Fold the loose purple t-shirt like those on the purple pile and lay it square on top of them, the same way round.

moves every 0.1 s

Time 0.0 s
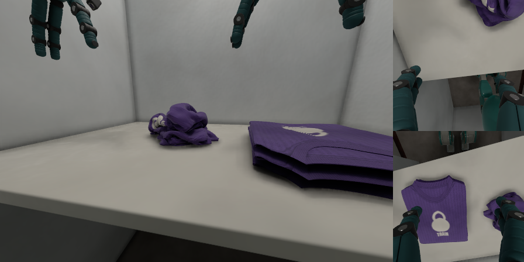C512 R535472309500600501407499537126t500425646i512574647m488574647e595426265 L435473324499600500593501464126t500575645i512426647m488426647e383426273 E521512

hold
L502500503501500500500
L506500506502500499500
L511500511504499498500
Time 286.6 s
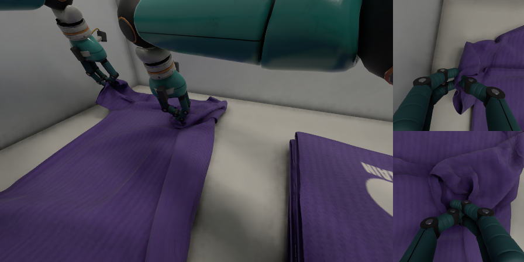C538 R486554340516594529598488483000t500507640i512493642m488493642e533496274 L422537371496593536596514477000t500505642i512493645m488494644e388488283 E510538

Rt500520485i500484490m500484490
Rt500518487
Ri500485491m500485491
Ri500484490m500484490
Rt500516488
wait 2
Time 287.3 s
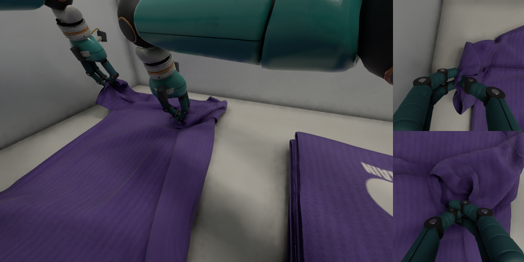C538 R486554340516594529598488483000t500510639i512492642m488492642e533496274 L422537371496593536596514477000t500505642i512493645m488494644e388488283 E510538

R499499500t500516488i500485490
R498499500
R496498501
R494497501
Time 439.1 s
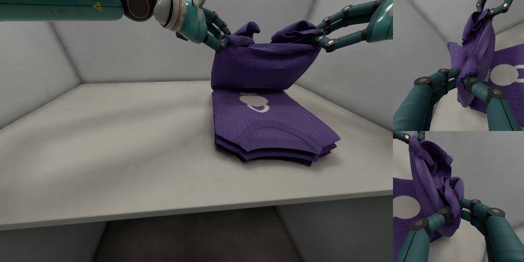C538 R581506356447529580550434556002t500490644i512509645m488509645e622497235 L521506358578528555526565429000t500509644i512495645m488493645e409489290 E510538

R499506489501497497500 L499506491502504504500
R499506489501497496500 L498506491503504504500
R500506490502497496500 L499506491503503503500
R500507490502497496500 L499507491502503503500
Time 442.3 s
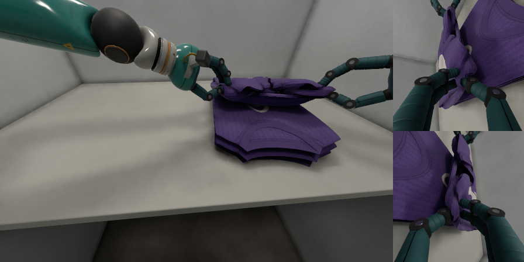C538 R578530327436544563494415553002t500490644i512509645m488509645e626504216 L518529333582544536476584452000t500509644i512495645m488493646e402484288 E510538

Li500508497m500510496
hold
L499500500
hold
Li500509496
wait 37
R500500499500499500500 L500500500500501501500
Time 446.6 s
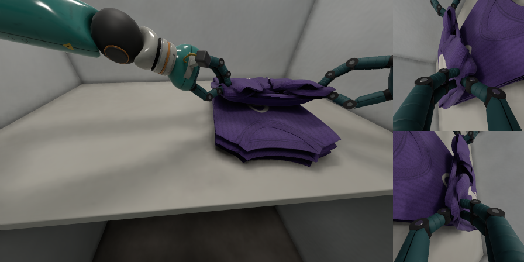C538 R578529327436544563495415553002t500490644i512509645m488509645e626504216 L518529333582544536476584452000t500509644i512495645m488493646e402484288 E510538

R500500499501498499500 L500501499501501501500
R501501499501497499500 L499501499502502501500
R501502498501497498500 L499502498502503501500
R500502498502496498500 L499501498502503501500
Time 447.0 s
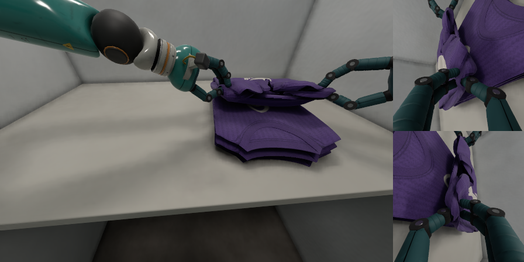C538 R578530327434544561491415552002t500490644i512509645m488509645e626505217 L518530333583544534473585455000t500509644i512495645m488493646e402482289 E510538

R500502497502495498500 L500502497502504502500
R500503497502496498500 L500503498502504502500
R500502498502496498500 L500502498502504501500
R500503498501495498500 L499503497502504501500
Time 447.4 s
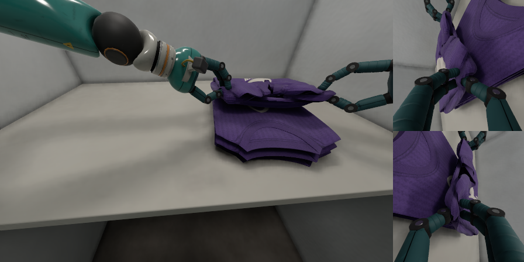C538 R578531326431544558486414548002t500490644i512509645m488509645e625506217 L518531331584545531469586459000t500509644i512495645m488493646e403479290 E510538

R500502498501495497500 L499502498503504502500
R500502498502495497500 L500502498503504502500
R500503497502495498500 L500502497502504502500
R500503497502496498500 L500503497502504502500
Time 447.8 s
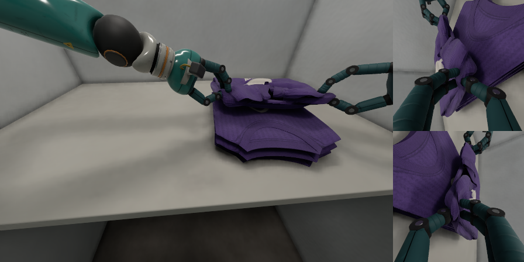C538 R578532325429545554479413545002t500490644i512509645m488509645e624507219 L518532330584546527465586464000t500509644i512495645m488493646e404476291 E510538

R500503498502496498500 L500502498502504501500
R500503498501495498500 L500502498502504501500
R500502498501495498500 L499503498503504502500
R500503498502495497500 L500503498503504502500
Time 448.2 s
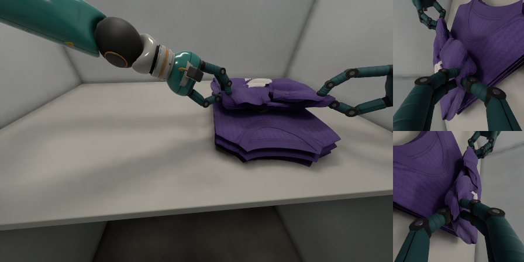C538 R578534324426546550474413542002t500490644i512509645m488509645e623507220 L518533330585547524461587469000t500509644i512495645m488493646e405473292 E510538

R501503498502495497500 L500503497502504501500
R501503498502495498500 L500502498502504501500
R500502498502495499500 L499502498502505501500
R500503498502495499500 L499503498502505501500
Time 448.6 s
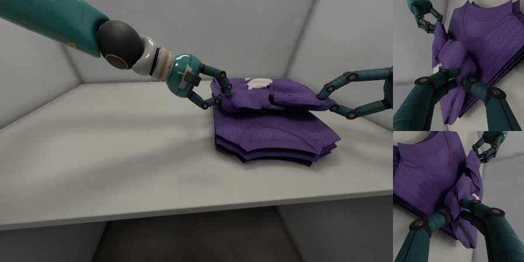C538 R578535323424547546468413537002t500490644i512509645m488509645e622508221 L518535329586547520458587475000t500509644i512495645m488493646e407470293 E510538

R500503498502496499500 L500502498502504501500
R500503498501496498500 L500503498502504501500
R501502498501495498500 L500502498502504501500
R500503498502495498500 L500503498502505501500
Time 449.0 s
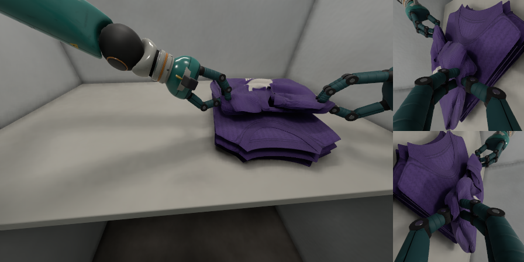C538 R578536322422547541464413532002t500490644i512509645m488509645e622508223 L517536328586548516455587480000t500509644i512495645m488493646e409468294 E510538

R500503499502495499500 L500503498502505501500
R500503499502495499500 L500503498502504501500
R500503498502495499500 L499503499502504501500e506494502
R500504498502495498500 L499502499503504501500
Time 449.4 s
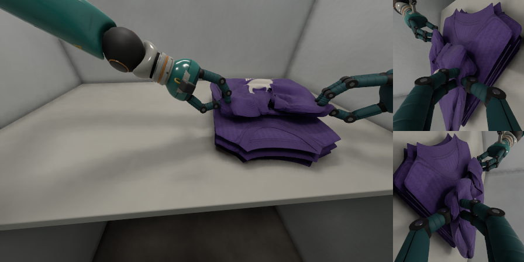C538 R578538321420547537460412527002t500490644i512509645m488509645e620509225 L517537327587548512453587486000t500509644i512495645m488493646e412466295 E510538

R500503499502495498500 L500502498503504501500
R500503499501496499500 L500503498502504500500
R500502499501496499500 L500502499501504500500
R501501499501497499500 L500501499501503501500
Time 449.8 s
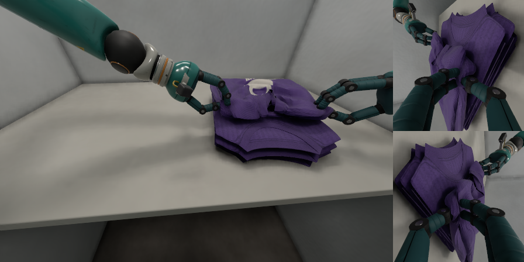C538 R578539321419548533457412522002t500490644i512509645m488509645e619509227 L517538326587548508452587491000t500509644i512495645m488493646e413465295 E510538

R501501499501498499500
hold
hold
hold
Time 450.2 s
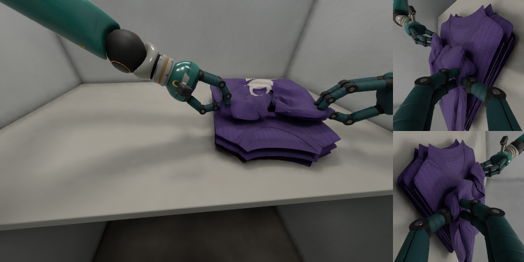C538 R578539320418548532456413520002t500490644i512509645m488509645e619509227 L517538326587549507451587492000t500509644i512495645m488493646e414464296 E510538

hold
hold
hold
hold
R500500500
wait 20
R500500500500499499500 L500501500501501500500
R500500500500498499500 L500500500501502501500
R500500500500497499500 L500500500500503502500
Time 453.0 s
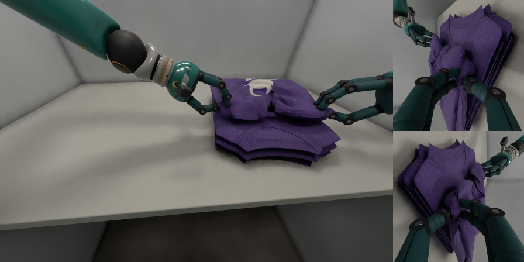C538 R578539320418549531455413520002t500490644i512509645m488509645e619508228 L517539326587549507451587494000t500509644i512495645m488493646e415464296 E510538

R501499500500496498500 L500499500500503502500
R501499500500495497500 L500500500501504502500
R500500500500495497500 L499500500501505503500
R500500500500494497500 L500499500501505503500e514486503
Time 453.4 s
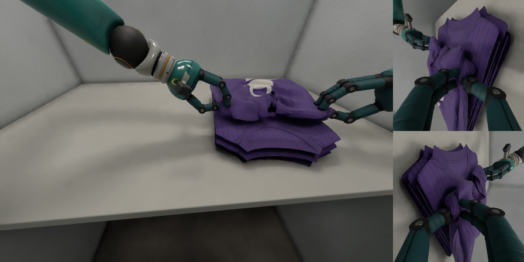C538 R578539320418552525451414517002t500490644i512509645m488509645e618507231 L517539326585552502448585497000t500509644i512495645m488493646e419460297 E510538

R501500500500494496500 L500499500500505503500
R501499501500495496500 L500500500500505503500
R500499500500495497500 L500499500501505503500
R500500500500494497500 L500500500501505503500
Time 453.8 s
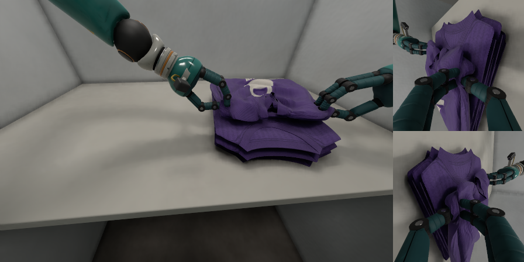C538 R578539320419556518446417513002t500490644i512509645m488509645e618504235 L517538326583556496444583502000t500509644i512495645m488493646e424455298 E510538

R501500500499494497500 L499500500501505503500
R501499500500495496500 L500499500501505503500
R500500500500495496500 L500500500501504504500
R500500500500494497500 L500499500501504504500
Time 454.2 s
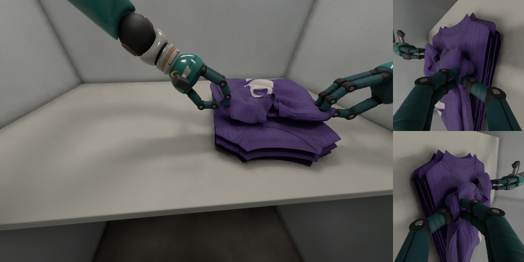C538 R578539320421560512441420508002t500490644i512509645m488509645e616502239 L517538326580560491441580507000t500509644i512495645m488493646e429452298 E510538

R501500501500494497500 L500500499500505503500
R500500501500494497500 L500500500500505503500
R500500500500495497500 L500500500501505503500
R500499500500495496500 L500499500501505503500
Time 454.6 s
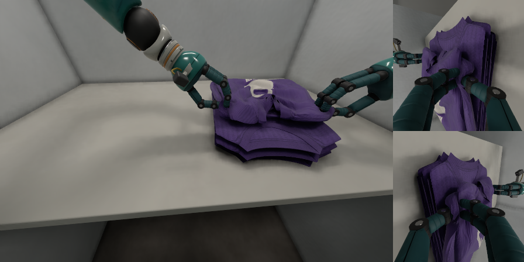C538 R578539320422563505437422503002t500490644i512509645m488509645e614500243 L517539326576563486438577512000t500509644i512495645m488493646e433450298 E510538

R501499500500494496500 L500499500501505503500
R500499500500494497500t500512495 L500500500501505503500
R500500500499495497500 L499500500500505503500
R500500501500495497500 L500500499500505503500
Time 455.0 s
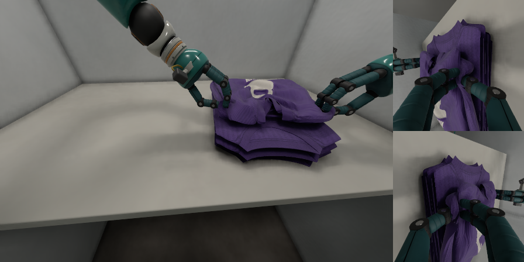C538 R578539320426567498433425498002t500490644i512509645m488509645e613498247 L517539326572567481436574517000t500509644i512495645m488493646e437448298 E510538

R501500500500494497500m500492497 L500499500501505503500
R500500500500495497500 L500500500501504503500
R500500500500496497500 L500500500501503502500
R500500500500497498500 L500500500500503502500
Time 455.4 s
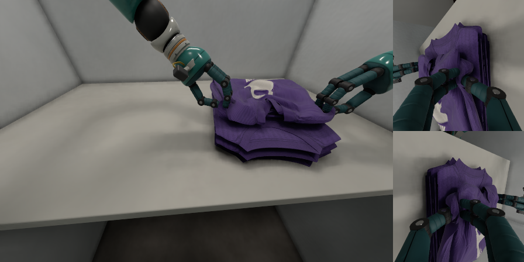C538 R578539320429570493431428493002t500490644i512509645m488509645e611496250 L517539326568570478434572522000t500509644i512495645m488493646e441448298 E510538

R500499500500498498500
L500500500500501501500
R501500500500499500500
hold
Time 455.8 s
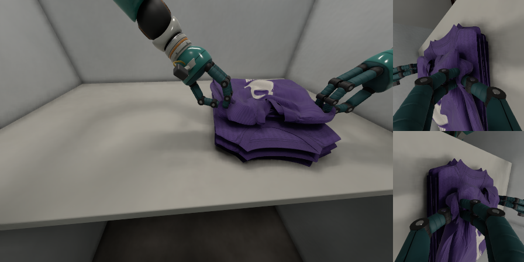C538 R579539320430571491430429492002t500490644i512509645m488509645e610495251 L517539326567571476433571523000t500509644i512495645m488493646e442447298 E510538

R500500500
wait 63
Rt500510495i500493497m500493497 L499500500t500489495i500507497m500509496
Rt500509496i500494498m500494498 Lt500494498i500503499m500504498
R501500500t500508496m500495498 L498499500t500502500i500495501m500497500
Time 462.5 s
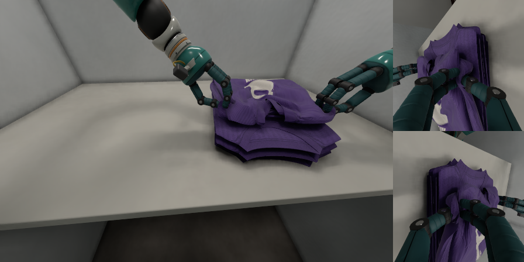C538 R579539320430571491430429492002t500490644i512509645m488509645e610495251 L516539326567571476433571523000t500509645i512494645m488493646e442447298 E510538

R502499500t500504499i500498500m500498500 Lt500504501i500493501m500494501
Rt500499501i500502501m500502501 Lt500504501i500493501
Rt500497501i500503501m500503501 Lt500504501m500496501
Rt500495501i500506501m500505501 Lt500503500i500497500m500496500
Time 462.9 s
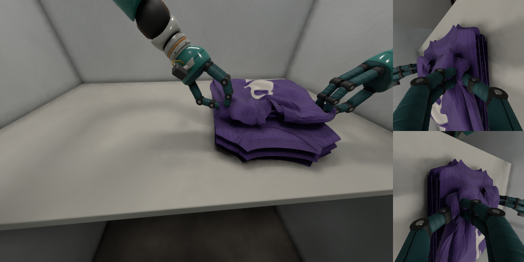C538 R579539320430571491430429492006t500488645i512511646m488511646e610495251 L516538326567571476433571523009t500513646i512487647m488488647e442447298 E510538

Rt500495500m500505500 L500500500m500498500
Rt500496500i500503500m500503500
Rt500499500m500501500 L499500500
R501500500t500499500i500502500m500502501 Lt500502500i500497500m500497500
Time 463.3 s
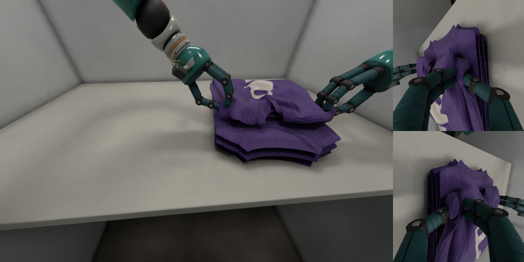C538 R579539320430571491430429491015t500483646i512515647m488515646e610495251 L516538326567571476433571523012t500515645i512486646m488486647e442447298 E510538

Rm500502500 L499499500
R501499500m500501500 Lt500502500i500498500m500498500
hold
Rt500498500i500502500m500502500 Lt500503500i500498500m500498500
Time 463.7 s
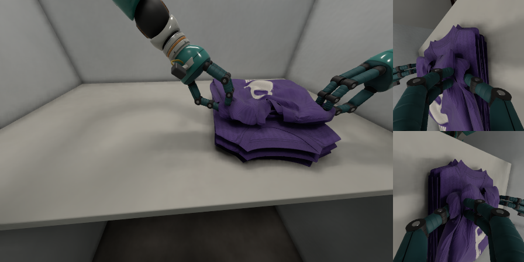C538 R579539320430571491430429491017t500482646i512517647m488516647e610495251 L515538326567571476433571523017t500518646i512483646m488484647e441447298 E510538

L499500500
R501500499m500502500
hold
Rt500497500i500503500m500503500 Lt500502500i500497500m500497500
hold
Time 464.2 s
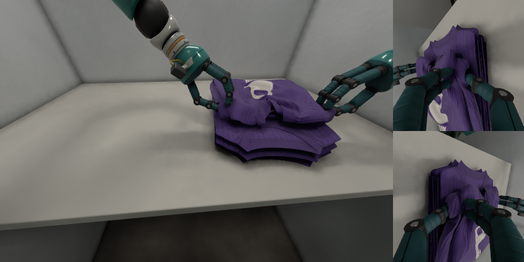C538 R580539320430571491430429491023t500479646i512520647m488519647e610495251 L515538326567571476433571523023t500521646i512481646m488481647e441447298 E510538

hold
hold
R501500500t500498500i500502500m500502500 L499499500t500502500i500498500m500498500
Rm500502500 Li500498500m500498500
R501499500 Lt500502500
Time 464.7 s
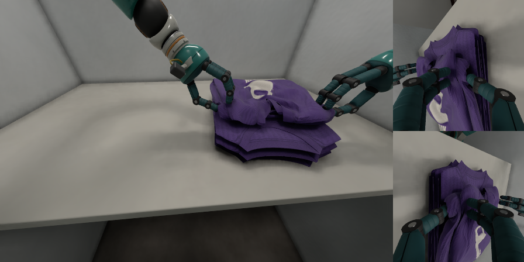C538 R580539320430571491430429491029t500476646i512522647m488522647e610495251 L515538326567571476433571523028t500523646i512478646m488478647e441447298 E510538

hold
Rt500497500i500503500m500503500 L499500500t500503500i500497500m500497500
hold
R501500500
hold
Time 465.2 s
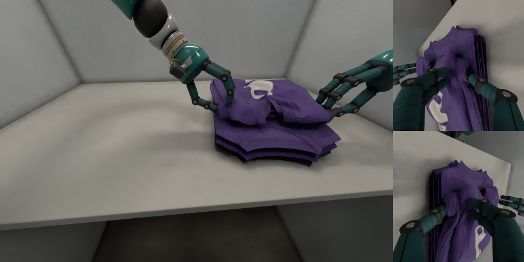C538 R580538320430571491430429491034t500474646i512525647m488525647e611495251 L515538326567571476433571523034t500526646i512475647m488475647e441447298 E510538

hold
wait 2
R501499500 L498499501
R503498500 L496498501
R506497500 L494497501
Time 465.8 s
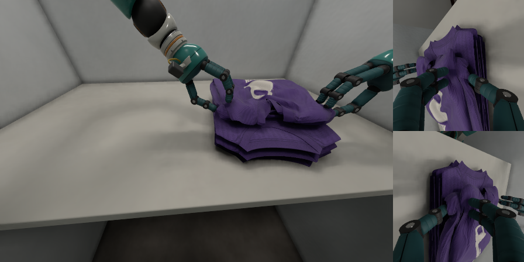C538 R581538320430571491430429491035t500473646i512525647m488525647e611494251 L514537326567571476433571523035t500526646i512475647m488475647e440446298 E510538

R507496500i500501500m500501500 L493497501t500501500i500499500m500499500
R508496500 L492496501
R509495499t500499500 L492495500
R508494499 L493495500
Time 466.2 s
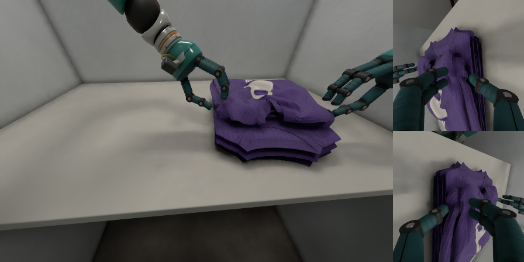C538 R584536320430571491430429491036t500473646i512526647m488526647e611493252 L511536326567571476433571523036t500527646i512474647m488474647e438444297 E510538

R506494499 L494494501
R504494500500502498500 L495494501500499501500
R503494500500504497500 L497493500501497502500
R502493499500505496500e510495490 L498493499501495503500
